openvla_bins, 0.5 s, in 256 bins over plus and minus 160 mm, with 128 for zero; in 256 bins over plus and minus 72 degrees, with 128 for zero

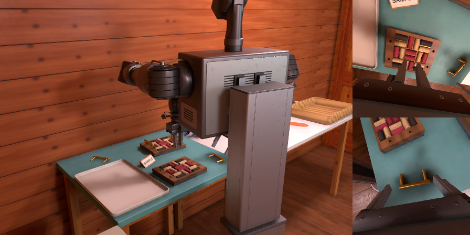R 244 175 1704, -48 87 0, -48 -26 84, 110. L 8 134 1537, 1 95 31, 77 -21 60, 24. Base. Camera 766, -1 -95 -32

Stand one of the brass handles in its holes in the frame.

128 131 129 128 128 128 255 128 128 128 128 128 128 55 128 128 128
